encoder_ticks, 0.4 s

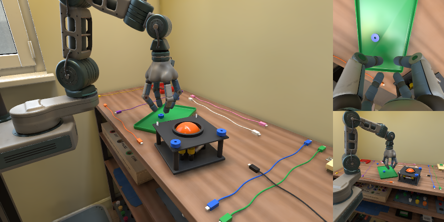R joints -2 48 3 118 0 60 55, 446 -218 88, 0 0 -100, -19 -98 0, 41, tips 0 -30 157, 30 0 158, 0 30 157, -30 0 157. Torso joints 573. Base. Camera 95 -787 345, 50 78 -38, 83 -55 -3
2023,2591,2082,3385,2050,2726,2674,41,0,-30,157,30,0,158,0,30,157,-30,0,157,573,0,0,2048

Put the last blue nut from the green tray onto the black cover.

1990,2515,2084,3441,2050,2666,2417,41,0,-31,158,30,0,158,0,30,157,-30,0,157,573,0,0,2048
